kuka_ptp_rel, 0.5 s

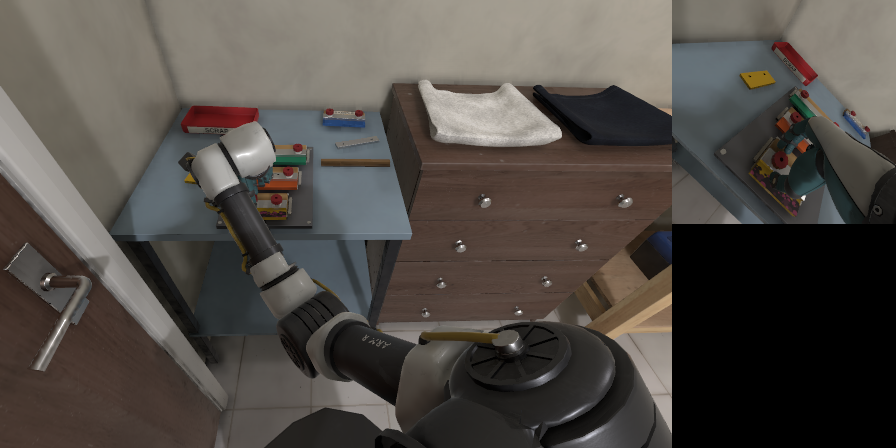R joints 40 -1 87 -15 -89 20, 612 -264 58, 0 1 -100, 91 -41 0, 35, tips 15 21 124, 23 72 125, 7 71 126, -10 41 65, -21 40 59. Torso joints 307. Base. Head -39 44. Camera 87 -55 556, 51 -45 -73, -63 -77 4

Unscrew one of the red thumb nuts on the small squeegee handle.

PTP_REL {A1 12.50, A2 -5.68, A3 -28.24, A4 -24.90, A5 -13.70, A6 55.28}
GRIP(23.5)
SET_thumb({thumb_x -0.3, thumb_y 6.3, thumb_z -0.2})
SET_index({index_x 0.0, index_y -6.9, index_z 0.0})
SET_middle({middle_x 0.0, middle_y -5.9, middle_z 0.0})
SET_ring({ring_x 0.0, ring_y -0.9, ring_z 1.5})
SET_little({little_x 0.3, little_y 0.0, little_z 1.7})
